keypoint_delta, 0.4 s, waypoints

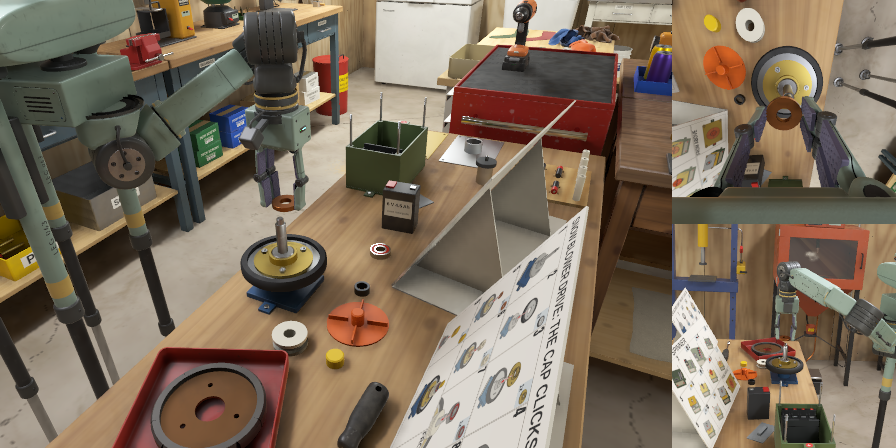R -92 378 705, 0 100 1, -90 0 44, 43. Base. Camera 570, -1 53 85, 100 2 0

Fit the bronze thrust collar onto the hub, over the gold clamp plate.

R491514495490500503507500494 B500500500
